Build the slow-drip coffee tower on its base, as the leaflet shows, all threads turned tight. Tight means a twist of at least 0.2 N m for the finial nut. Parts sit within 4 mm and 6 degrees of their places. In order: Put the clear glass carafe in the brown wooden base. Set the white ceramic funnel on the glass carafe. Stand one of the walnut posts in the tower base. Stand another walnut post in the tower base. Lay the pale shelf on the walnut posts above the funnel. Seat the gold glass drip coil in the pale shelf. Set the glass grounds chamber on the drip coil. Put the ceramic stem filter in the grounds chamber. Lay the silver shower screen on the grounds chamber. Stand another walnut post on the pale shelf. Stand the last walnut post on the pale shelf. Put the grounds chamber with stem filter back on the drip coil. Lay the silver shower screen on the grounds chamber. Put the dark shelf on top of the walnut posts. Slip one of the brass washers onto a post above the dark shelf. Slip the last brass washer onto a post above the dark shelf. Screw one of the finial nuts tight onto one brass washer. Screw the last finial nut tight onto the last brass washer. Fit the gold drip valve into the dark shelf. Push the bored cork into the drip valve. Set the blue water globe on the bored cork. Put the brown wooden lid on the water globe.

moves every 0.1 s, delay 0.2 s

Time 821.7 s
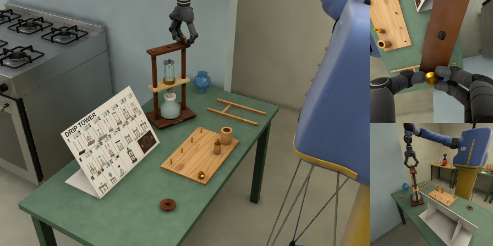C534 R504682686500600500431500572015t500479659i515517660m485516660e609581703

R500498498499450500500t500496500i500506500m500507500
R500498498500451500500t500496500m500506500e497492496
R501498499500451500500t500499500m500504500
R501498498500450500500t500501500
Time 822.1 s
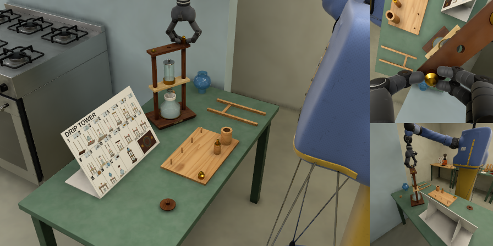C534 R504682686500600500401500516024t500474659i515521660m485520660e609577702

R501498499500451500500e498493497
R501498499500451500500
R500498498500451500500e497490495
R501499498500451500500
